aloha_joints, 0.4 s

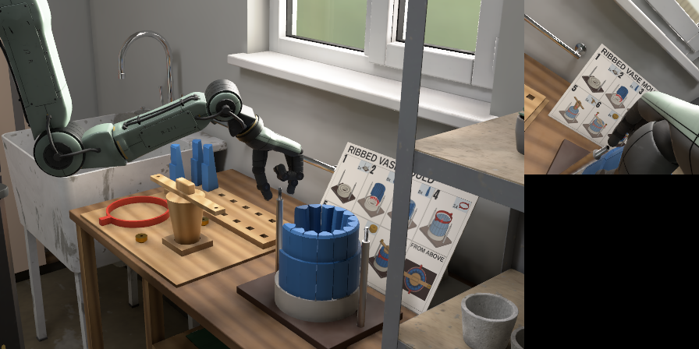R joints 48 3 109 12 -73 -23, 467 -342 242, 2 -9 -100, 90 -43 6, 22, tips 19 27 149, 20 85 150, 8 52 89, -13 48 79. Torso joints 831. Camera -701 -1155 814, 75 56 -35, 59 -80 0
[0.830, 0.051, 1.907, 0.202, -1.277, -0.395, 0.19, 0.019, 0.027, 0.149, 0.020, 0.085, 0.150, 0.008, 0.052, 0.089, -0.013, 0.048, 0.079, 0.831]

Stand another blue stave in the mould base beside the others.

[0.590, 0.035, 1.915, 0.076, -1.245, -0.194, 0.19, 0.019, 0.027, 0.149, 0.020, 0.085, 0.150, 0.008, 0.052, 0.090, -0.013, 0.049, 0.079, 0.831]
